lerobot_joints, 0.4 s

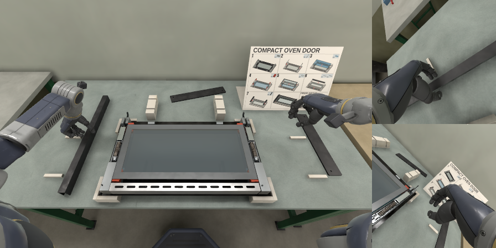R joints 94 81 -84 107 85 -52 -3, 466 -371 1031, 17 4 -99, 95 25 17, 17, tips 15 31 125, 24 63 125, 6 63 126, -10 40 66, -21 39 59. L joints 55 70 -86 65 49 -89 101, 534 434 867, 0 -26 -96, 0 -96 26, 42, tips 15 -18 125, 23 -74 126, 6 -74 126, -10 -40 66, -22 -39 59. Torso joints 599. Base. Head 0 51. Camera 109 0 1454, 62 0 -78, 0 -100 0
{"right_j1.pos": 94.1, "right_j2.pos": 80.7, "right_j3.pos": -83.7, "right_j4.pos": 107.0, "right_j5.pos": 85.4, "right_j6.pos": -51.7, "right_j7.pos": -3.5, "right_grip.pos": 18, "right_thumb_x.pos": 14.8, "right_thumb_y.pos": 30.8, "right_thumb_z.pos": 124.7, "right_index_x.pos": 23.7, "right_index_y.pos": 63.0, "right_index_z.pos": 125.3, "right_middle_x.pos": 6.4, "right_middle_y.pos": 63.2, "right_middle_z.pos": 125.8, "right_ring_x.pos": -10.0, "right_ring_y.pos": 40.0, "right_ring_z.pos": 66.0, "right_little_x.pos": -21.1, "right_little_y.pos": 39.3, "right_little_z.pos": 59.2, "left_j1.pos": 55.0, "left_j2.pos": 69.9, "left_j3.pos": -85.8, "left_j4.pos": 65.2, "left_j5.pos": 48.7, "left_j6.pos": -89.3, "left_j7.pos": 101.3, "left_grip.pos": 43, "left_thumb_x.pos": 14.7, "left_thumb_y.pos": -17.8, "left_thumb_z.pos": 124.7, "left_index_x.pos": 23.5, "left_index_y.pos": -74.4, "left_index_z.pos": 125.7, "left_middle_x.pos": 6.0, "left_middle_y.pos": -74.4, "left_middle_z.pos": 125.5, "left_ring_x.pos": -9.5, "left_ring_y.pos": -40.4, "left_ring_z.pos": 65.9, "left_little_x.pos": -21.7, "left_little_y.pos": -39.4, "left_little_z.pos": 59.1, "t1.pos": 599.2, "forward.pos": 0.0, "left.pos": 0.0, "turn_left.pos": 0.0, "pan.pos": 0.0, "tilt.pos": 51.3}

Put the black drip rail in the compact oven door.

{"right_j1.pos": 94.1, "right_j2.pos": 80.7, "right_j3.pos": -83.7, "right_j4.pos": 107.0, "right_j5.pos": 85.4, "right_j6.pos": -51.7, "right_j7.pos": -3.5, "right_grip.pos": 18, "right_thumb_x.pos": 14.7, "right_thumb_y.pos": 31.1, "right_thumb_z.pos": 124.7, "right_index_x.pos": 23.6, "right_index_y.pos": 62.9, "right_index_z.pos": 125.3, "right_middle_x.pos": 6.2, "right_middle_y.pos": 64.0, "right_middle_z.pos": 125.5, "right_ring_x.pos": -10.1, "right_ring_y.pos": 40.0, "right_ring_z.pos": 65.7, "right_little_x.pos": -21.4, "right_little_y.pos": 39.3, "right_little_z.pos": 58.6, "left_j1.pos": 54.8, "left_j2.pos": 68.7, "left_j3.pos": -86.2, "left_j4.pos": 64.4, "left_j5.pos": 47.8, "left_j6.pos": -88.1, "left_j7.pos": 101.4, "left_grip.pos": 27, "left_thumb_x.pos": 14.8, "left_thumb_y.pos": -25.7, "left_thumb_z.pos": 124.6, "left_index_x.pos": 23.5, "left_index_y.pos": -64.5, "left_index_z.pos": 125.7, "left_middle_x.pos": 6.0, "left_middle_y.pos": -66.2, "left_middle_z.pos": 125.6, "left_ring_x.pos": -9.5, "left_ring_y.pos": -40.4, "left_ring_z.pos": 65.7, "left_little_x.pos": -21.5, "left_little_y.pos": -39.4, "left_little_z.pos": 58.9, "t1.pos": 599.2, "forward.pos": 0.1, "left.pos": 0.0, "turn_left.pos": 0.0, "pan.pos": 0.0, "tilt.pos": 51.3}
